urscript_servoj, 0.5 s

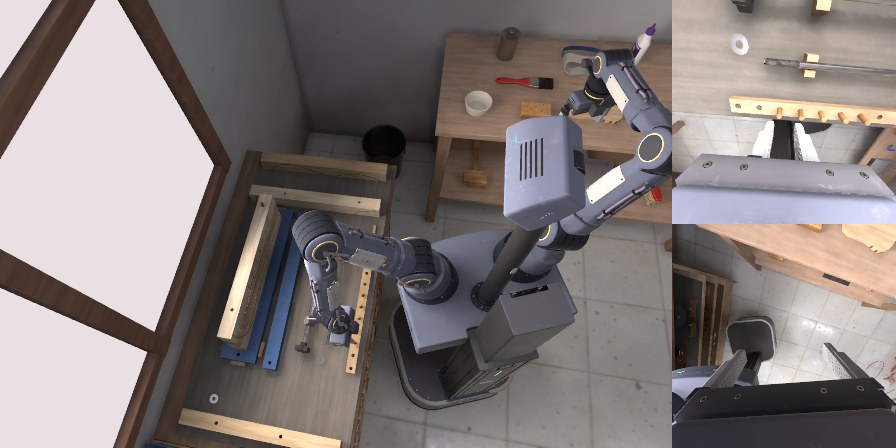R joints 9 -1 -4 98 -20 79 -10, 354 -371 400, 0 0 -100, 0 -100 0, 110. L joints 84 22 -25 133 22 19 -58, -25 406 99, -7 -20 -98, 92 -38 1, 28. Torso joints 594. Base. Camera -368 391 1517, 46 -1 -89, -20 -98 -9
servoj([0.1603, -0.0209, -0.0762, 1.7101, -0.3466, 1.3807, -0.1824]) # right
rq_move(0) # right
servoj([1.4646, 0.3783, -0.4277, 2.3156, 0.3869, 0.3346, -1.0169]) # left
rq_move(189) # left
set_torso([0.594])
set_base([0.000, 0.000, 0.0000])

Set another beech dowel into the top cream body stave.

servoj([1.5330, 0.3957, -0.3948, 2.3161, 0.4094, 0.3117, -1.0769]) # left
set_base([0.000, 0.000, -0.0003])
